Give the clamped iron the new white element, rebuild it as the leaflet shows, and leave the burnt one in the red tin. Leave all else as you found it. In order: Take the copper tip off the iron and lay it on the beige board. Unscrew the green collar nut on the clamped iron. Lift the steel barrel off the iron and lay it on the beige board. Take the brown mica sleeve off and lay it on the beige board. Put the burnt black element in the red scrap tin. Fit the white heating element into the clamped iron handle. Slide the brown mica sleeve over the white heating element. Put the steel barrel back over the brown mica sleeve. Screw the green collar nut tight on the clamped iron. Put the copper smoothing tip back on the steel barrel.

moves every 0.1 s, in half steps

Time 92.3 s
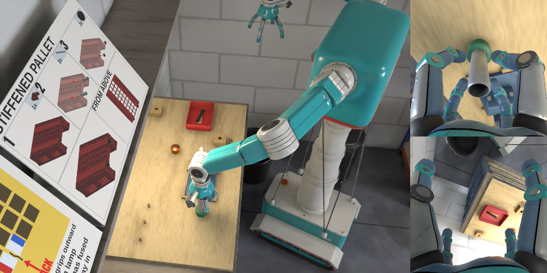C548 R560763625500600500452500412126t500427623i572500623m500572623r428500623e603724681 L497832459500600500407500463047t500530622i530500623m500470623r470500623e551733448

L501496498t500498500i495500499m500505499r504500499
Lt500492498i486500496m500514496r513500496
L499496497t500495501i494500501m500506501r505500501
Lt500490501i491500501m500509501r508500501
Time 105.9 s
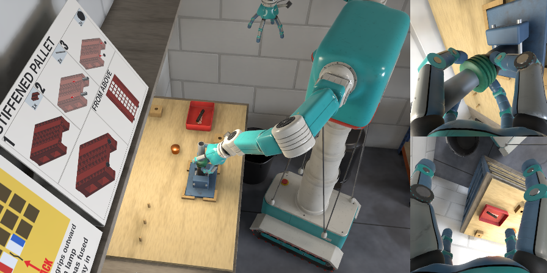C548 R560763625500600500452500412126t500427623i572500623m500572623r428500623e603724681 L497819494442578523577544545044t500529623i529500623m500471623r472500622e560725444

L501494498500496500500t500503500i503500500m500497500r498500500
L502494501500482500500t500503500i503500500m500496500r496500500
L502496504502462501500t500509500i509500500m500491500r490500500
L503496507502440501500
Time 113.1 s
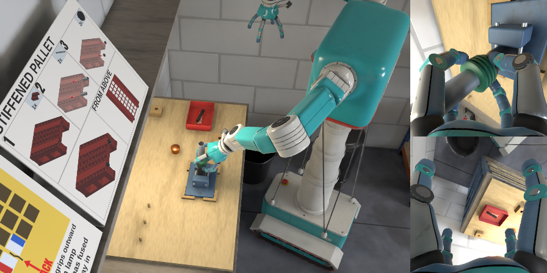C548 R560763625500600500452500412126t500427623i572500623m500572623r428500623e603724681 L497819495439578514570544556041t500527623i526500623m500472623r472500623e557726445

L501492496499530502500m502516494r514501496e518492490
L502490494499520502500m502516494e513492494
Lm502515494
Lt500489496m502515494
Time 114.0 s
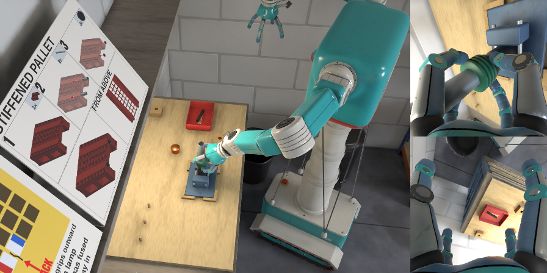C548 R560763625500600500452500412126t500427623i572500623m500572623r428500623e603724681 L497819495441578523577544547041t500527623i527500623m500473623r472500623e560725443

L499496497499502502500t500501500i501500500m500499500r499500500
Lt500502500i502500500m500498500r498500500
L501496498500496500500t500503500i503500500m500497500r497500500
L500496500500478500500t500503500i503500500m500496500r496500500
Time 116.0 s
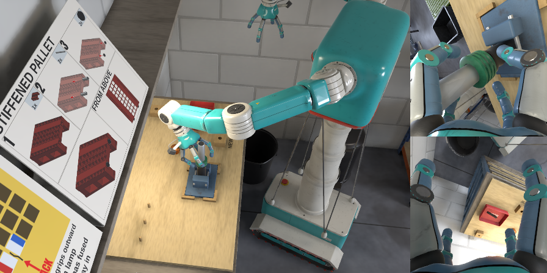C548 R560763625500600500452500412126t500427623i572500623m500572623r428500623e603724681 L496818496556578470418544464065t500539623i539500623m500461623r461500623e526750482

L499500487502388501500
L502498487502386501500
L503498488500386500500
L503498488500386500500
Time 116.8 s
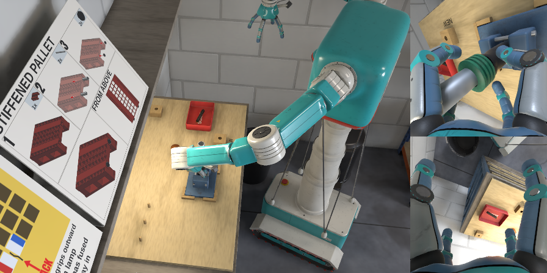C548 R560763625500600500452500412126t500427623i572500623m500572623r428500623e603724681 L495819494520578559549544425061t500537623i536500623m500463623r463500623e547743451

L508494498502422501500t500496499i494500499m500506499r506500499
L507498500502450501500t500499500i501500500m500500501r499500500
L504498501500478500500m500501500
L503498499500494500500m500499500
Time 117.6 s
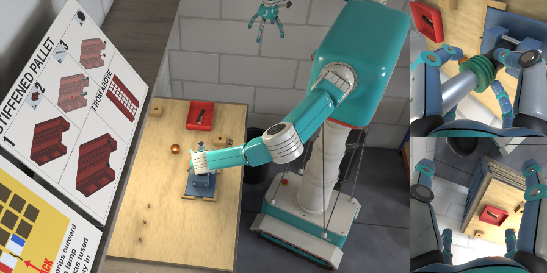C548 R560763625500600500452500412126t500427623i572500623m500572623r428500623e603724681 L496818494495578563575545451054t500533623i534500623m500466623r466500623e554734446

L500494500500506500500r511500500
L500494500500508500500t500498499i495500499m500505499r505500499
L500496500500514500500t500495497i492500496m500508496r509500496
L497496501500528500500t500490496i487500494m500513494r514500494
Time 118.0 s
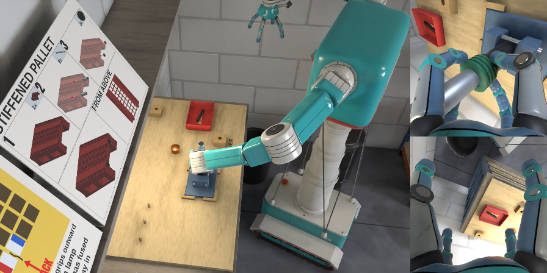C548 R560763625500600500452500412126t500427623i572500623m500572623r428500623e603724681 L496818494498578563572544447043t500529623i528500623m500472624r471500623e553736446

L497496501500546500500i488500495r513500495
L494494501500568500500t500491497
L493494503502586501500
L493494503502594501500
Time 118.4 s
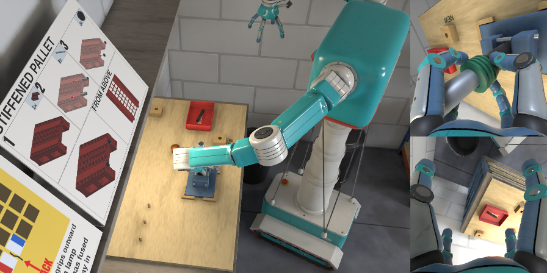C548 R560763625500600500452500412126t500427623i572500623m500572623r428500623e603724681 L496819494529577556538544419041t500528623i527500622m500473622r473500622e544746454

L494494506499596502500
L494492508499598502500
L496492509502598501500
L499490512502598501500
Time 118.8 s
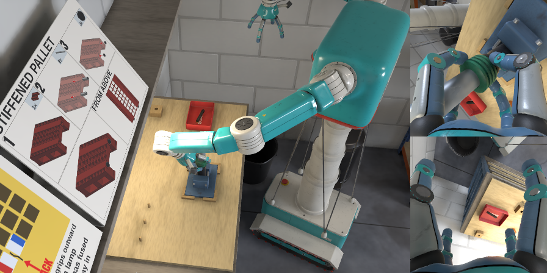C548 R560763625500600500452500412126t500427623i572500623m500572623r428500623e603724681 L496819495559578523474545414040t500527622i527500622m500474622r473500622e531754472

L501490513499600502500
L503490514500600500500
L503490514502600501500i488501496r511501497e482474527
L506490513502600501500i488501496m500510497r511501497e487466513
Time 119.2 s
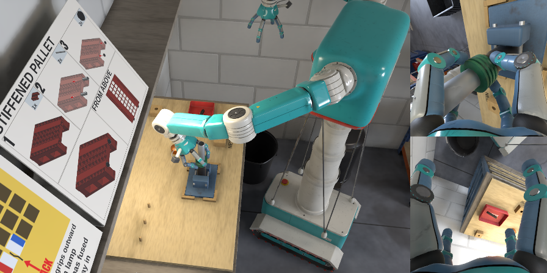C548 R560763625500600500452500412126t500427623i572500623m500572623r428500623e603724681 L496819495561578482428544447041t500529623i527500622m500474622r473500622e527751481

L507488514500598500500
L507488514500598500500i488501495r510501496
L508488513500600500500i486501494r510501496
L509488511500600500500i486502495r510502497
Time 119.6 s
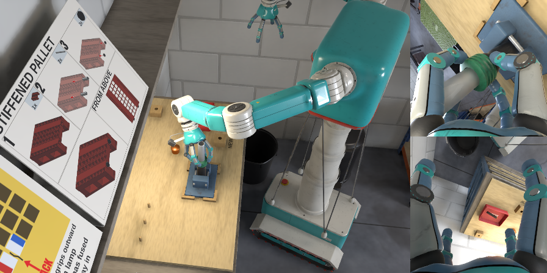C548 R560763625501600500452500412126t500427623i572500623m500572623r428500623e603724681 L497819495527577443412544518041t500528623i528500623m500474623r473500622e527746479

L509488511500598500500i486502495m501510496r510502497
L509488508500598500500i486502495m501511496r510502497
L510488507500598500500i486502495m501511496r510502497
L510490507500598500500i486502494m501511495r510502496
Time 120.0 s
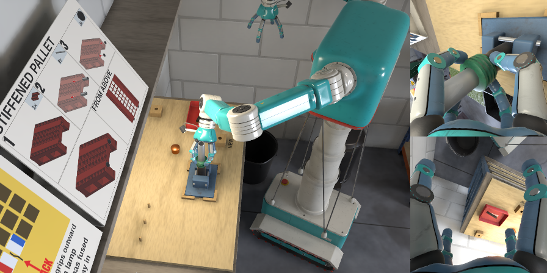C548 R560763625501600500452500412126t500427623i572500623m500572623r428500623e603724681 L497819495482577439448545572041t500528623i528500623m500473623r473500623e531740471

L508490506500600500500i487502494m501512495r511502496
L508488503500600500500i487502495m501512495r511502496
L506488502500600500500i487502495m501513495r511502496
L504488501499600502500i487502495m501513495r511502496
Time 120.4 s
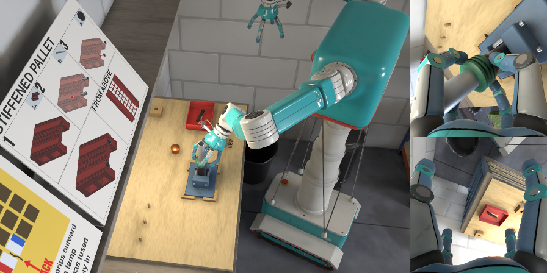C548 R560763625501600500452500412126t500427623i572500623m500572623r428500623e603724681 L497820494447578467511545589041t500527622i527500623m500473623r473500622e541733458

L503488499499588502500i488502495m501513495r511502496
L502490501500558500500i488502495m501513495r512502496
L502490501502534501500i488502495m501513495r512502496
L501490503502526501500i488502495m501513495r512502496
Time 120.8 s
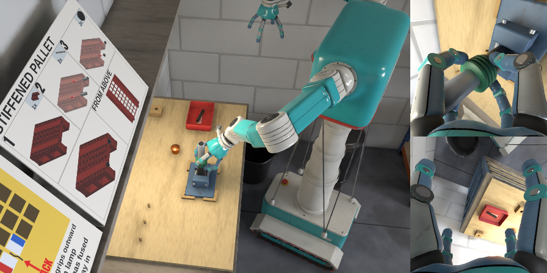C548 R560763625500600500452500412126t500427623i572500623m500572623r428500623e603724681 L497819494438578496550544574041t500527622i527500622m500473623r472500622e551727450

L501490503499526502500i488502496m501513495r512502496
L501492503501526503500i489502496m501513496r512502496e521498483
L500492500502524501500i489502496m501513495r512502496e528504480
L501492498502524501500i489502496m501513495r513502496e527500482
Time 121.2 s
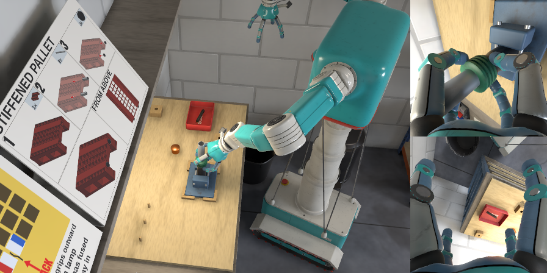C548 R560763625500600500452500412126t500427623i572500623m500572623r428500623e603724681 L497819494438578508564544563041t500527622i527500622m500473623r472500622e555726446

L501492498500528500500i489502496m501513495r512502496e523496487
L499492497499530502500i489502496m501513495r512502496e520490487
L499492497499526502500i489502496m501512496r512502496e515492491
L499492497499514502500i489502496m501512496r512502496e507494497
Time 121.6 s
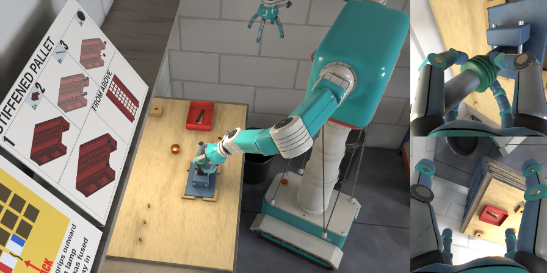C548 R560763625500600500452500412126t500427623i572500623m500572623r428500623e603724681 L497819495441578521576544548041t500528622i527500622m500473623r472500622e559726444

Li489502496m501512496r512502496e504496498
Li489502496m501512496r512502496
L501492498502500501500i489502496m501512496r512502496
Li489502496m501512496r512502496
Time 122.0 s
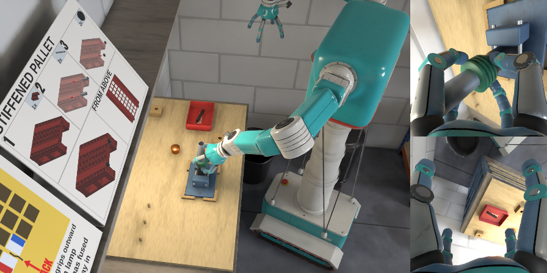C548 R560763625500600500452500412126t500427623i572500623m500572623r428500623e603724681 L497819495441578522576544547041t500528622i527500623m500473623r472500622e560726444

L501492498499500502500i489503496m501512496r512503496
Li489503495m501512495r512503496
Li489503495m501512495r512503496
Lt500494498i493502498m500507498r507502498
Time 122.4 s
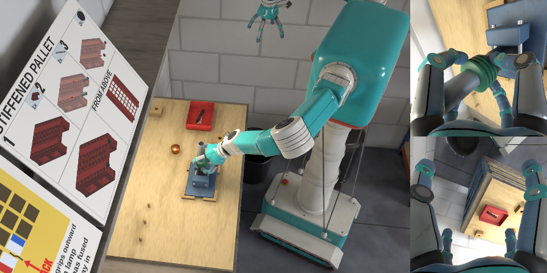C548 R560763625500600500452500412126t500427623i572500623m500572623r428500623e603724681 L497819495441578522576544547041t500528622i527500622m500473623r472500622e560726444

L499494497500504500500t500499500i499500500m500501500r501500500
Lt500501500i501500500m500499500r499500500
L501496498499500502500t500502500i502500500m500497500r498500500
L501496498499488502500t500503500i503500500m500496500r497500500
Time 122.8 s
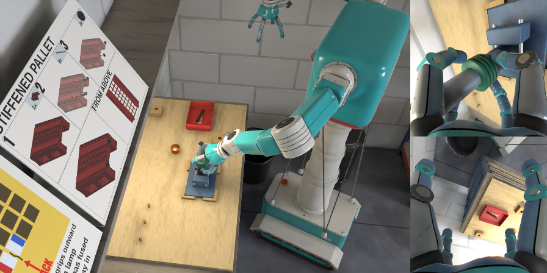C548 R560763625500600500452500412126t500427623i572500623m500572623r428500623e603724681 L497819494441578522576545547046t500531623i529500623m500471623r470500623e560726444

L504498501500472500500t500505500i507500500m500492500r494500500
L505498503503450499500t500509500i511500500m500491500r492500500
L504498508503424499500t500507500i508500500e485580497
Re500498500 L504498508503408499500t500503500e472612510
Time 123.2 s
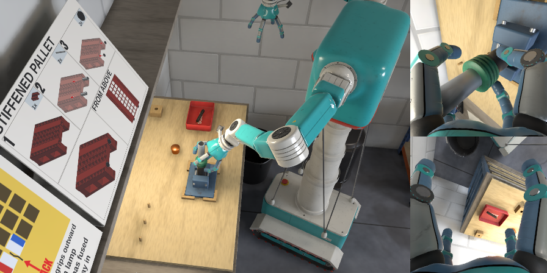C548 R560763625500600500452500412126t500427623i572500623m500572623r428500623e603724681 L497819495437578495548544576063t500539623i538500623m500463623r463500623e558735443

L506498506501400498500i501500500m500498500r498500500e459620530
L502496508501398498500
L503498509501396498500e443602572
L502498508499394497500e433558583
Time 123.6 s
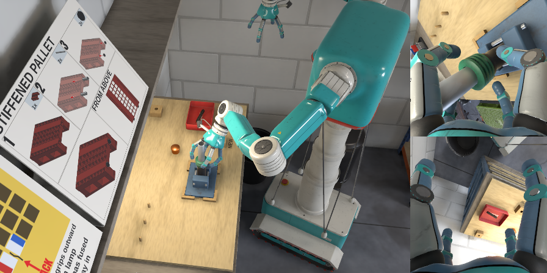C548 R560763625500600500452500412126t500427623i572500623m500572623r428500623e603724681 L498819496460579453481543588064t500539623i539500623m500461623r461500623e547759454

L497496508498394499500e429514585
L494494506498394499500e437488578
L494496501500394500500e446474567
L496496499500396500500e454466558
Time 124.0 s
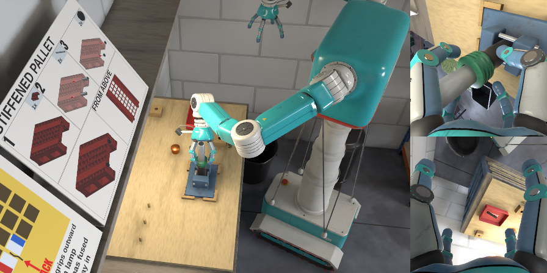C548 R560763625500600500452500412126t500427623i572500623m500572623r428500623e603724681 L497819496508578438423545546064t500539623i539500623m500461623r461500623e533759471

L494496498500396500500e465466549
L492496497500394500500e470464545
L494496494502394501500e479466532
L496496492502394501500e487478520
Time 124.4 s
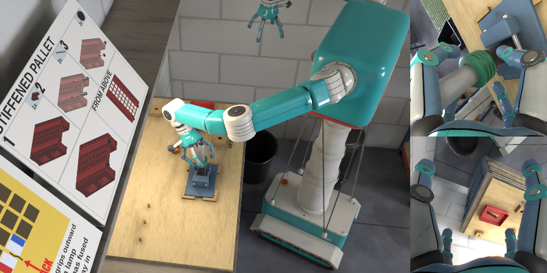C548 R560763625500600500452500412126t500427623i572500623m500572623r428500623e603724681 L497819496551578463414544476064t500539623i539500623m500461623r461500623e527751481

L497496491502394501500e495502504
L497496491502394501500
L499498490503394499500
L501498488501394498500
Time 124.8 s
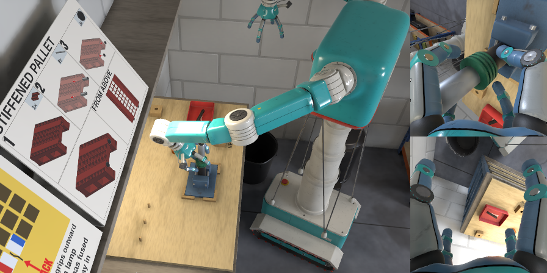C548 R560763625500600500452500412126t500427623i572500623m500572623r428500623e603724681 L496819495562578512459545421064t500539623i539500623m500461623r461500623e528752478

L502498489500394500500
L504498491500396500500t500499500i499500500m500501500r501500500
L506496492502398501500t500495499i493500499m500507499r507500499
L506496494502408501500t500496500i496500500m500503500r503500500
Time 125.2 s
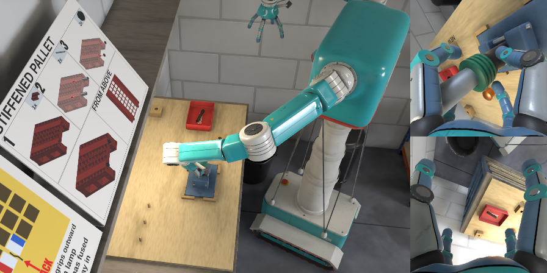C548 R560763625500600500452500412126t500427623i572500623m500572623r428500623e603724681 L495819494535578552527544415058t500536623i536500623m500464623r464500623e539749460

L507496497501428498500t500497500i495500500m500505500r505500500
L506496499501452498500t500500501i500500501m500500501r500500501
L503496499500478500500
hold
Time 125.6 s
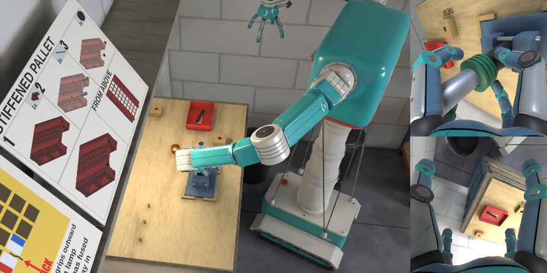C548 R560763625500600500452500412126t500427623i572500623m500572623r428500623e603724681 L495819494519578560551544427056t500535623i535500623m500465623r465500623e547743451

hold
Lt500497500i498500500m500502500r502500500
L503496499502502501500t500489500i489500500m500511500r511500500
L503494499502506501500t500497499i495500499m500505499r505500499
L501494498499510502500t500493498i490500497m500510497r510500497
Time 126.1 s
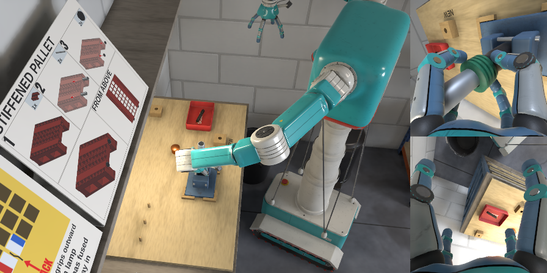C548 R560763625500600500452500412126t500427623i572500623m500572623r428500623e603724681 L496819494520577560549545425046t500530623i529500623m500471623r471500623e547743451

L499496502499524502500t500491496i488500495m500512495r513500495
L497496501500542500500t500490496i487500495m500513495r514500495
L496494502500564500500t500491497
L495494504499584502500m500511496r512500496
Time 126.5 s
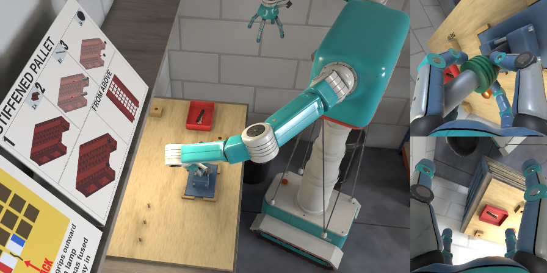C548 R560763625500600500452500412126t500427623i572500623m500572623r428500623e603724681 L496819495537578551524545414041t500528622i527500622m500473622r473500622e541748458

L496492507499596502500
L497492508500600500500
L499492509500600500500
L501490510499600502500
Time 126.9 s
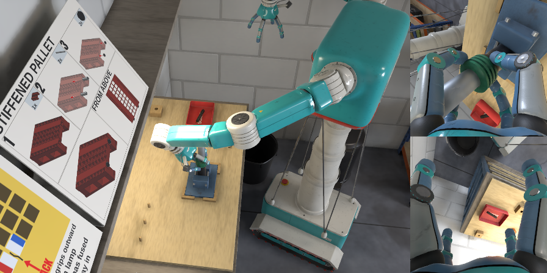C548 R560763625500600500452500412126t500427623i572500623m500572623r428500623e603724681 L496819495562578507453544424041t500529623i528500622m500474622r473500622e530753475

L502490511499602502500
L504490512500602500500
L504490512500602500500i488501496m500509497r512501496
L506490513500602500500
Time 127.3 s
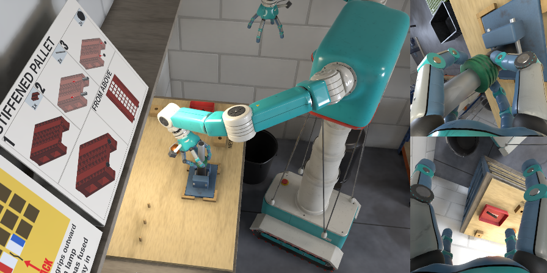C548 R560763625500600500452500412126t500427623i572500623m500572623r428500623e603724681 L497820495550578462413544477041t500529623i528500623m500474622r473500622e527751481

L507490512500602500500
L508490510500600500500i487501495r511501496
L508488510500600500500i487501495r511501496
L509488508500602500500i486502495r511502496
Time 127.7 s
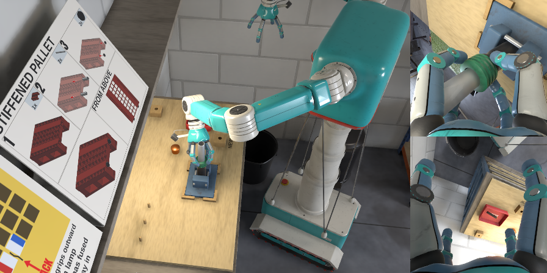C548 R560763625501600500452500412126t500427623i572500623m500572623r428500623e603724681 L497820494510578438421544543041t500529623i528500623m500474622r473500622e528746477

L509488508499602502500i486502495r511502496
L510490507499602502500i486502495r511502496
L509490504500602500500i486502495r511502496e529460449
L509488504500600500500i487502495r511502496
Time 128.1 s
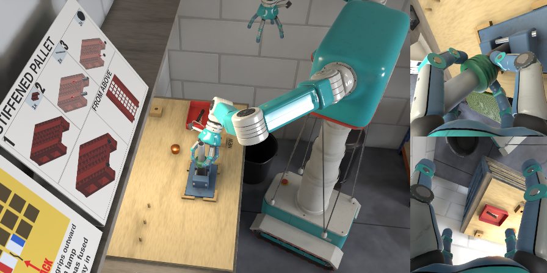C548 R560763625501600500452500412126t500427623i572500623m500572623r428500623e603724681 L497820494465578448472544585042t500529623i528500623m500474622r473500622e533739467

L508488503499600502500i487502495m501510497r511502496
L507490500499602502500i487502495m501510497r512502496
L506490499497600501500i488502495m501511496r512502496
L504490498497592501500i488502495r512502496
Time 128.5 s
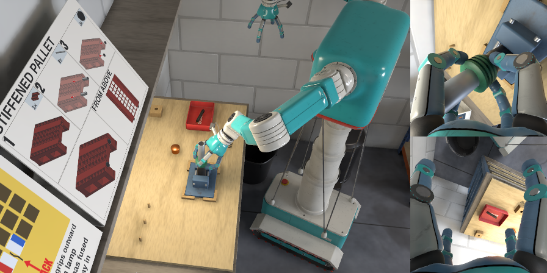C548 R560763625500600500452500412126t500427623i572500623m500572623r428500623e603724681 L497820494439578485537545582041t500528622i527500623m500473623r472500622e545731453

L504490498499568502500i488502495r512502496
L503492499500540500500i488502495r512502496
L506492499500526500500i489502496r513502496e528498480
L506492499500522500500i489502496m500509497r514502496e529504478
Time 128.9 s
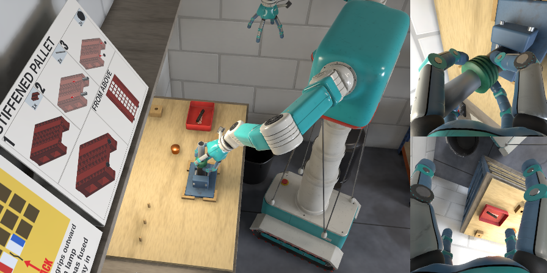C548 R560763625501600500452500412126t500427623i572500623m500572623r428500623e603724681 L497820494437578504559544568041t500529623i527500623m500474622r471500622e553727448

L506492499500516500500i489502496r515502496e518500488
Li488503495r514503496e508498496
Li488503495r513503496
Li488503495r513503496
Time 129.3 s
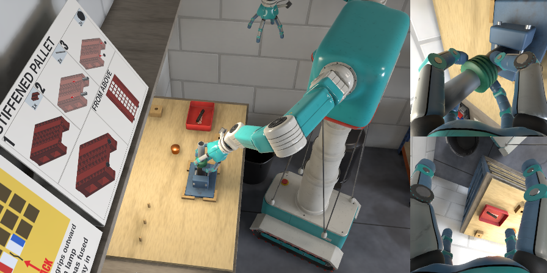C548 R560763625500600500452500412126t500427623i572500623m500572623r428500623e603724681 L497820494438578507562544565041t500529623i527500623m500473622r472500623e555727446

Lt500487495i482503492m500516494r519503492
L504496498502502501500t500477489i469502482m500530484r533502482
L503500495502504501500t500470483i461502472m500538474r541502472
L503498495499506502500t500471483i460502471m500538474r540502473
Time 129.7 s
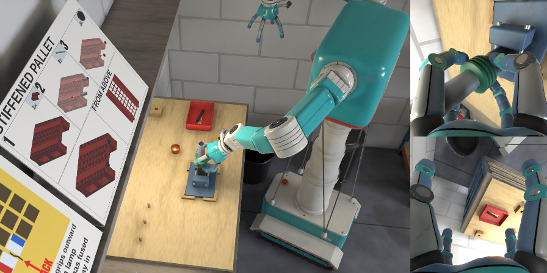C548 R560763625500600500452500412126t500427623i572500623m500572623r428500623e603724681 L497820494438578509564544563038t500527622i526500622m500475622r473500621e556728446

L504498493499510502500i461502471r539502474
L503498492499518502500i461502472r539502474
L504496491499524502500i461502472r539502475
L502496489499526502500i461502472r539502475
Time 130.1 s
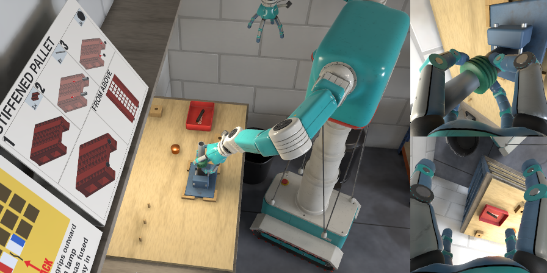C548 R560763625500600500452500412126t500427623i572500623m500572623r428500623e603724681 L497820495440578517572543555038t500526622i525500622m500475622r474500621e559728444

L502496489498524503500i462502472r539502475
Li462502472r538502476
L501496491498508503500i462502472m500538474r538502476
Li462502471r538502476
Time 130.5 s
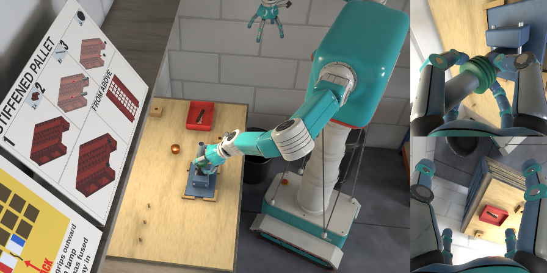C548 R560763625500600500452500412126t500427623i572500623m500572623r428500623e603724681 L497820495442578522576542550038t500526622i526500622m500475622r474500621e560728443

Li462502471r538502476
Lt500480490i470502482m500529483r529502485
Lt500494498i490501497m500510497r509501498
L500496493497504505500t500501500i501500500m500499500r499500500
L500496493t500502500i501500499m500498500r498500500
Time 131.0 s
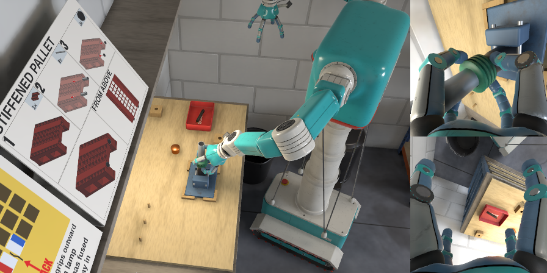C548 R560763625500600500452500412126t500427623i572500623m500572623r428500623e603724681 L497820494441578522576543549042t500529622i529500624m500473623r473500621e560727443

Lt500502500i502500499m500497500r497500500
Lt500503500i503500499m500495500r496500500
Lt500509500i510500499m500490500r490500501
Lt500511501i511500500
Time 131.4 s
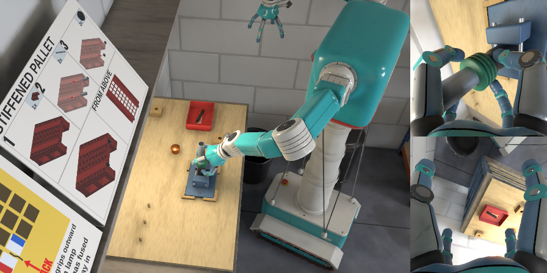C548 R560763625500600500452500412126t500427623i572500623m500572623r428500623e603724681 L497820494441577522576545548056t500536622i535500622m500466623r466500622e561727443

Lt500508501i508500500m500493500r493500501
Lt500502501i503500501r497500501
L503492499500498500500r498500501
L503476502500490500500t500498500i499500500
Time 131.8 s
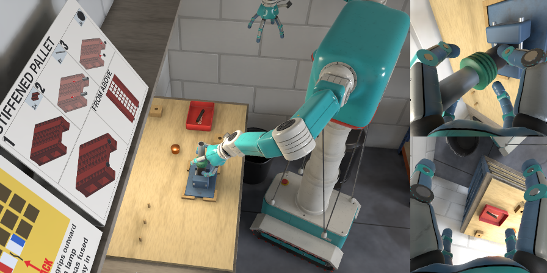C548 R560763625500600500452500412126t500427623i572500623m500572623r428500623e603724681 L497819494440577521575545549065t500540623i540500623m500462623r461500623e561727443

L502458501499482497500i499500500
L500456500496482485500
L499462502493486474500
L499464502493486467500
